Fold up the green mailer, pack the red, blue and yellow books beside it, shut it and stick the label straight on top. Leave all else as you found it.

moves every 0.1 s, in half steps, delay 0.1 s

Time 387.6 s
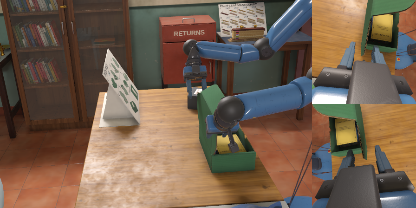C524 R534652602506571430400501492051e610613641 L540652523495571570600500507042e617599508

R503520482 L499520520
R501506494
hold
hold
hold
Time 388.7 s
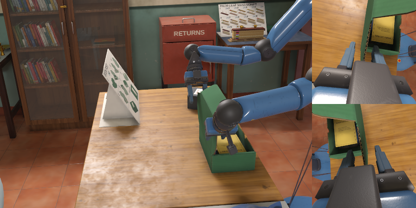C524 R535655599506571430400501493051e611614640 L540655526495571570600500507042e618601510

hold
R500498500500500500460 L500498500500500500460
R500498500500500500460 L502498500500500500460
R500500500500500500460 L502500500500500500460
hold
R502498500500500500462 L500498500500500500462
hold
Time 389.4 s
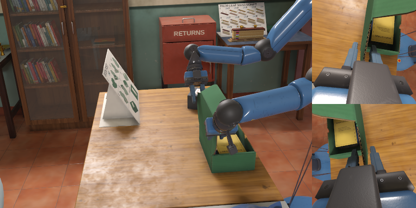C524 R535655599506571430400501493016e611614640 L540655526495571570600500507017e618601510

R500500500
hold
hold
hold
hold
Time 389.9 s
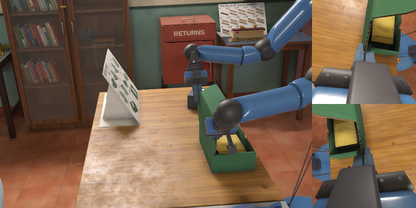C524 R534655599506571430400501493006e611614640 L540655526495571570600500508006e618601510

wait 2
R508500499500520500500 L506500501500480500500
R512500500500540500500 L512500502500460500500
R518500499500546500500 L517500505500454500500
R517498496500546500500 L516500504500454500500
R515498496500548500500 L513500506500452500500
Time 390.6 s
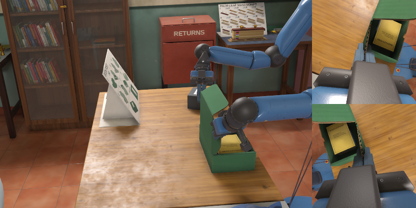C524 R537655598483571432403500525006e627624639 L542655527473571565592500539006e634616515

R511500496500548500500 L511500508500452500500
R511500494500548500500 L511500508500454500500
R511498492500548500500 L511500510502454500500
R511498492500548500500 L510500512502452500500
R509500491500546500500 L508500511500452502500
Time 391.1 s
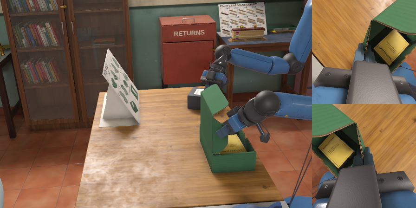C524 R541655597454571447424500565006e645631637 L545655529447571546565500576006e652627524

R510500489500546500500 L508500511500454502500
R508500489500546500500 L506500513500454500500
R508500489500546500500 L504500513500454500500
R506500487500546500500 L504500513500454500500
R504500486500546500500 L504502515500454500500
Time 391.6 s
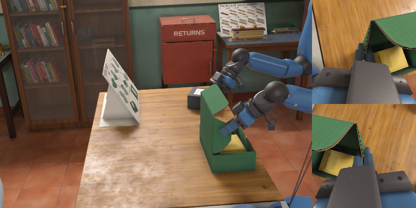C524 R543655594435571472460499592006e654632635 L547655532432571518526500597006e665631531

R504500486500546500500 L502502514500456500500
R502500486500546500500 L500502514500456500500
R502502488498544502500 L502502514500458502500
R511506494498528514500 L511508510500474516500
R522512501498510528500 L521512505500492528500
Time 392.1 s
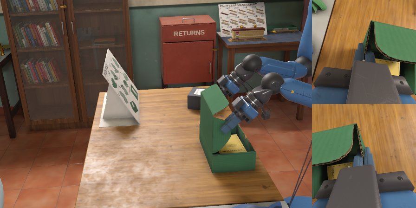C524 R544656591426567499498500600006e655632632 L548655535426567491488500599006e670632534

R530514505497500534500 L530516503499500534500
R530516505497500534500 L530518501499500534500
R526518504497500536500 L526520500499498536500
R524520504497500534500 L524522500499498534500
R520518501498500528500 L520520499498500528500
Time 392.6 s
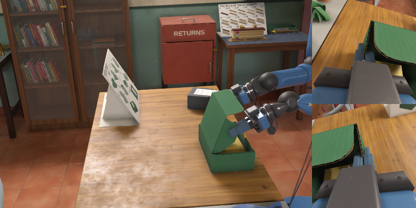C524 R552660591408538497497501600006e670634641 L555660536408537489488498599006e688633532

R516516502497500522500 L517518496499500522500
R514514502497500520500 L514516498499498520500
R512512502497502518500 L512514498499498518500
R510512502498502516500 L510514498500498516500
R508510501498500514500 L508514499500500512500
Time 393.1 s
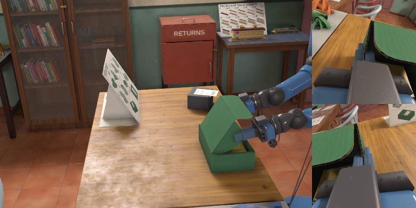C524 R555664592402519497497502600006e672633643 L559663536402518489488498599006e693633532

R508510503498500512500 L509514497500498512500
R508510503498500512500 L509514497500498512500
R508512503498502514500 L509516497502498514500
R508514501497502518500 L509520497502498516500
R508518501497500520500 L509522497499500520500
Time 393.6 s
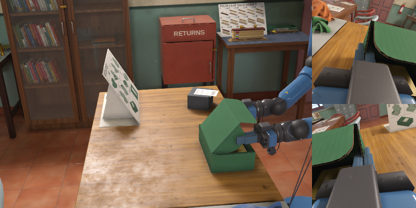C524 R557667592400504497497503600006e671633642 L561666536401503488488497599006e692633532

R508516501497500518500 L508520499499500518500
R504508499497500510500 L506512501500500510500
hold
L502504498
R500498500500500498500
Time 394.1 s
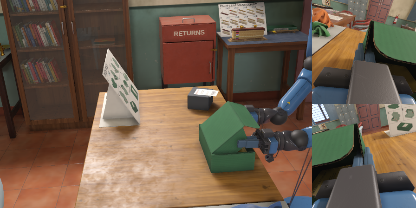C524 R558669592400494496496504600006e669634640 L562669536401494489490497599006e689633532

hold
hold
R500500500500500500540
R500500500500500500540
R500498500500500498540
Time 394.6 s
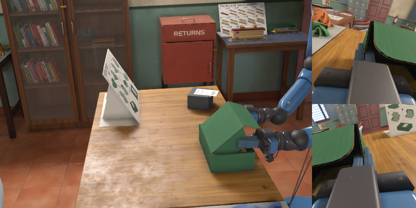C524 R558669592400494496496503600009e669634641 L562669536401494489490497599006e689633532

R500498500498500498540
R500502500500500500540
R500502500500500500540
R500500502500500500540
R500500500500500500540
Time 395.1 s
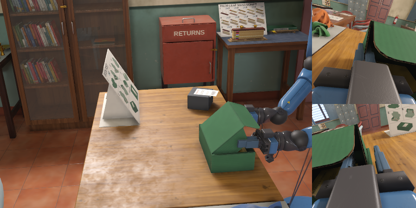C524 R558669592400495496496504600062e669634641 L562669536401493489490497599006e689633532

R500500500500500500532
hold
hold
hold
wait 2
R539498510504506484500
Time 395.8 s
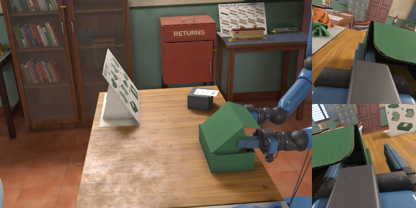C524 R558669592400495496496504600094e669634641 L562669536401493489490497599006e689633532

R576496522508514471500
R585492529512518461500
R574490533513522453500
R570492533514522449500
R572492533514522448500
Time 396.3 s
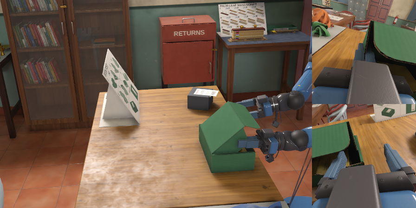C524 R579667600406531515512491599094e679632655 L562669537401494489489497599006e689633532

R574490533514522448500
R568484531514518448500
R534464515504504450500
R494442497490488456500
R460428484479474466500
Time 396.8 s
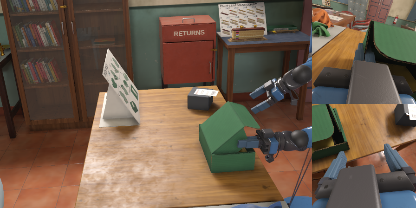C524 R591659605431569522510479597094e679632654 L562669537401493489490497599006e689633532

R439422475472466473500
R432420471469464477500
R430420469469462479500
R428426465469462479500
R428440457469462479500
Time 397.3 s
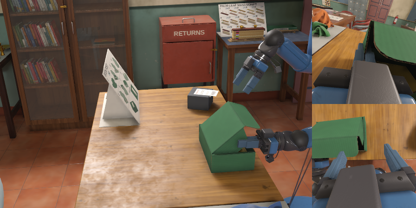C524 R575640598446583483478506597094e669634640 L562669537401493489490497599006e689633532

R430476443473464478500
R434514431479468479500
R438540426485474481500
R443556425487480482500
R447562425489482482500
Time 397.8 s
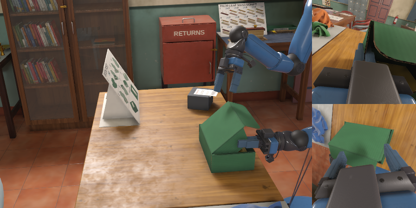C524 R554642579476584451454534582094e637628630 L562669537401494489490497599006e689633532

R448562427490480484500
R450560430490480484500
R452558432490484484500
R459554439492486487500
R467552449493486491500
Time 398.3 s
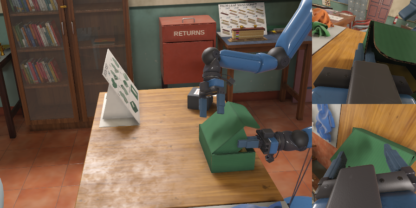C524 R540657561498581441447549569094e617616622 L562669537401494489490497599006e689633532

R474554456495488491500
R490562472497494493500
R508566489
R516554498
R514530500
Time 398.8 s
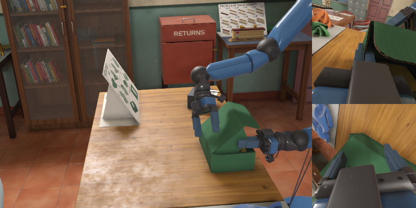C524 R538672555505579439445554564094e608608618 L562669537401493489490497599006e689633532

R508514499
hold
hold
hold
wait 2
L498502498502500498536
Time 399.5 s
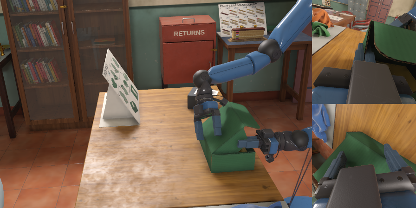C524 R539673555505579439445553565094e609609618 L562669537401494489490497599006e689633532

hold
hold
hold
L500500498
hold
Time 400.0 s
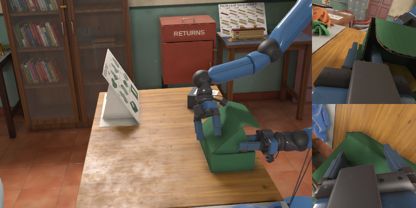C524 R539673554505579439445553565094e609609618 L562669536401494489490496599042e689633532

hold
hold
hold
hold
L542502504
L586502509
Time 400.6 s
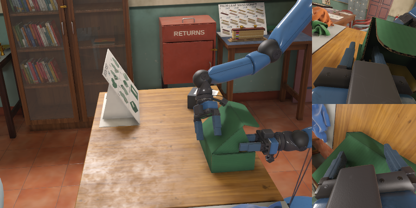C524 R539673554505579439445553565094e609609618 L562669536401494489490496599042e689633532

L602498505496496497500
L598488495493492495500
L579472476487484490500
L561454457480474487500
L553444447476468482500
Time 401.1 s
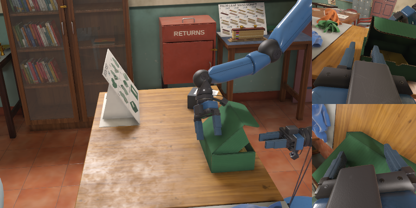C524 R539673554505579439445553565094e609609618 L587665534402500480480504598042e714628523

L555440442475466478500
L549444455468474473500
L538450475461486466500
L517462507459504461500
L497480536462520460500
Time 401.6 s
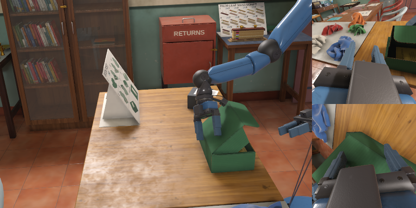C524 R539673554505579439445553565094e609609618 L600651523410515459467540585042e723623514

L484492550464530458500
L479496556464534458500
L477496557464536458500
L475494557466536460500
L465490555465540464500
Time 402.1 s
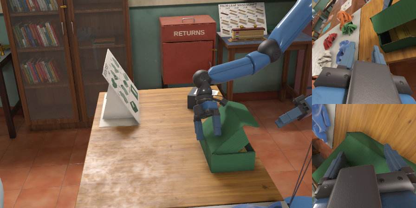C524 R539673554505579439446553565094e609609618 L595649537411539476513571569042e718625516

L453486558466546469500
L443480558468550473500
L434476559467552477500
L433476557469554477500
L435476555469554477500
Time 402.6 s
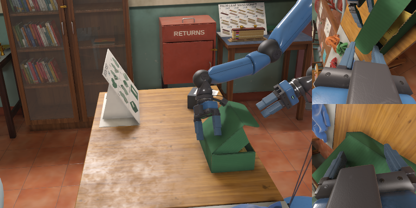C524 R539673555505579439446553565094e609609618 L582644552418557496553578533042e703631526

L456482540478538485500
L481492515491516495500
hold
hold
L504500501
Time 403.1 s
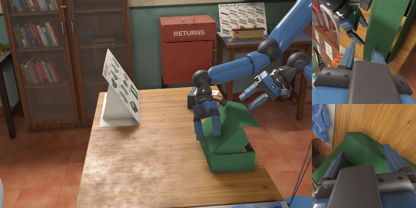C524 R539674555505579439446554565094e609609618 L572641560426566508567574504042e686634532

hold
R500500502 L496506501
R500496502500498500500 L484526500500498500500
R500492500 L478540499
R500494500 L484532500
